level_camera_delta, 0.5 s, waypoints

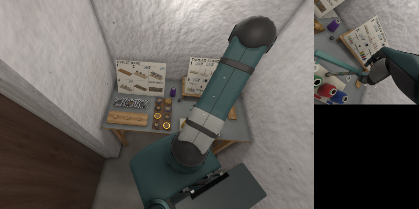R 333 770 474, 32 95 -5, 16 0 99, 20, tips 16 22 124, 16 71 125, 7 44 74. Base. Camera 1073, 0 86 52, 100 0 0

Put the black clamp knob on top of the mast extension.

R493479501500498500500t500499500i500500500m500500500 B500500500
